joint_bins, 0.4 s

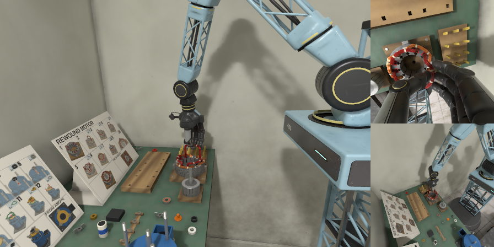R joints 16 38 -16 122 -2 20 83, 507 -314 892, -8 -17 -98, -33 -92 18, 4, tips 0 -13 176, 30 8 178, 0 14 178, -30 9 177. Torso joints 564. Base. Camera 438 640 1292, 10 -95 -30, -99 -10 -4

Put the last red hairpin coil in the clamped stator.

129 132 129 128 129 124 128 0 128 128 128 128 128 128 128 128 128 128 128 128 128 128 128 128
